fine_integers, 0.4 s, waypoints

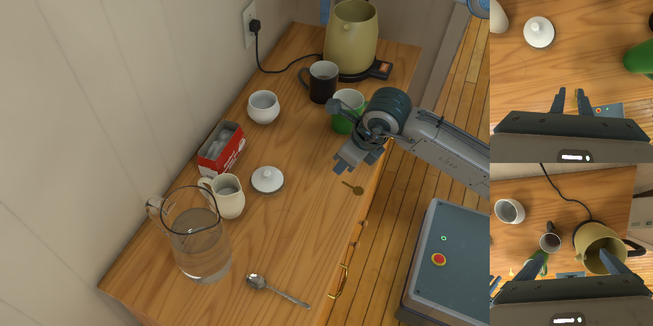R 689 -76 1056, 0 0 -100, 0 -100 0, 110. L 525 281 903, 30 -7 -95, -24 -97 0, 22. Camera 416 841 1612, 34 -52 -78, -89 -46 -8
68853,-7588,105585,31403,-3,-37,11000,52548,28139,90303,30459,-3682,4811,2242

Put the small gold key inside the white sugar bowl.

68872,-7590,105573,31413,-3,-8,11000,49956,27165,85613,30352,-3672,5266,2242
